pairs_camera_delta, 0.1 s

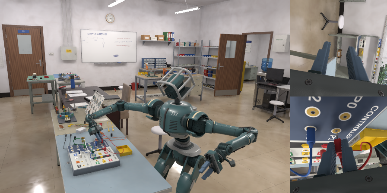R -357 356 1754, 51 84 -18, 56 -17 81, 12. L 285 383 1066, -71 47 -52, -41 -88 -24, 30. Base. Camera 846, 2 -97 -23

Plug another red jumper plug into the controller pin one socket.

R: position x=+0 y=+4 z=+1 grip=-12 | base forward=+0 left=+0 turn_left=+0.0
